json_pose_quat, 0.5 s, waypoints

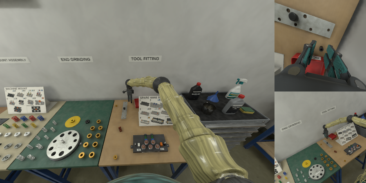R 999 -199 953, -1 0 -100, 97 -26 -1, 36. Base. Head -17 36. Camera 135 -27 1697, 78 -24 -58, -29 -96 0
{"arm": {"position": [0.999, -0.199, 0.953], "rotation": [0.003, -0.793, -0.610, 0.003], "gripper": 0.036}, "base": [0.000, 0.000, 0.000], "head": [-0.299, 0.621]}

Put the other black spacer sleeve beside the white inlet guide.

{"arm": {"position": [1.006, -0.199, 0.942], "rotation": [0.000, -0.793, -0.610, 0.001]}, "head": [-0.296, 0.621]}
